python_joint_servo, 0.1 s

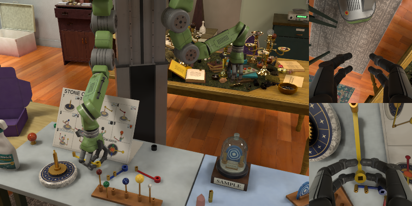R joints 16 -19 37 59 28 -93 -121, 389 -284 25, 0 0 -100, -68 73 0, 4, tips 18 -12 130, 18 7 131, -18 18 130, -18 -19 130. L joints 102 -27 37 100 125 142 12, 22 480 195, 0 0 -100, -98 18 0, 40, tips 18 28 147, 18 -28 147, -18 -28 147, -18 28 146. Torso joints 823. Base. Camera 1447 -259 847, -87 19 -46, 21 98 0
right.servo_j([0.274, -0.335, 0.651, 1.036, 0.484, -1.618, -2.112])
right.gripper.move(0.004)
right.move_thumb(0.018, -0.012, 0.130)
right.move_index(0.018, 0.007, 0.131)
right.move_middle(-0.018, 0.018, 0.130)
right.move_ring(-0.018, -0.019, 0.130)
left.servo_j([1.776, -0.472, 0.650, 1.739, 2.175, 2.477, 0.215])
left.gripper.move(0.040)
left.move_thumb(0.018, 0.028, 0.147)
left.move_index(0.018, -0.028, 0.147)
left.move_middle(-0.018, -0.028, 0.147)
left.move_ring(-0.018, 0.028, 0.146)
torso.move(0.823)
base.move(0.000, 0.000, 0.000)

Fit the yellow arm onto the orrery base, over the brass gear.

right.servo_j([0.298, -0.366, 0.720, 1.053, 0.514, -1.688, -1.879])
right.gripper.move(0.000)
right.move_thumb(0.018, -0.007, 0.126)
right.move_index(0.018, -0.004, 0.123)
right.move_middle(-0.018, 0.008, 0.125)
right.move_ring(-0.018, -0.008, 0.125)
left.move_index(0.018, -0.028, 0.146)
left.move_middle(-0.018, -0.028, 0.146)
